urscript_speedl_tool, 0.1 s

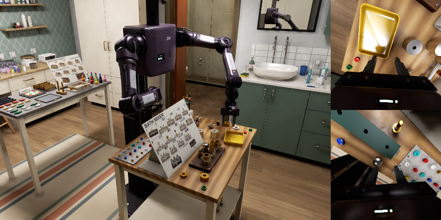R -119 740 1452, 0 100 0, 16 0 -99, 47. L 399 730 1454, 0 100 0, -99 0 14, 53. Base. Camera 814, 0 40 92, 100 1 0

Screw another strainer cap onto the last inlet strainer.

speedl(in_tool([0.050, -0.078, 0.055, -0.01, 0.00, -0.53]), a=5) # right
rq_move(146) # right
speedl(in_tool([-0.207, -0.164, 0.041, 0.00, -0.03, -0.77]), a=5) # left
rq_move(133) # left
set_base([0.000, 0.000, 0.00])
